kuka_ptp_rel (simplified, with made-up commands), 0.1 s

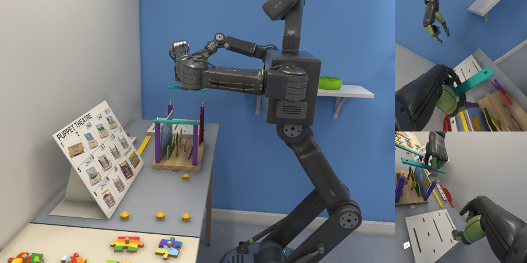R joints 95 95 -81 93 126 -65 -46, 422 -459 1100, 20 18 -96, 74 62 27, 26, tips 16 18 124, 15 75 126, 7 43 74, -10 41 66, -21 39 60. L joints 92 -1 -79 75 98 -64 -16, 438 -188 1065, 2 -1 -100, 1 100 -1, 10, tips 17 -29 107, 18 -63 108, 6 -45 63, -10 -43 56, -22 -42 50. Torso joints 430. Base. Camera 227 1385 1413, 9 -94 -32, -99 -11 2

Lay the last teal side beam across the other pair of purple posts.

R: GRIP(26.3)
L: PTP_REL {A1 -0.84, A2 0.56, A3 -0.72, A4 1.43, A5 -1.34, A6 1.10, A7 0.28}
L: GRIP(0.0)
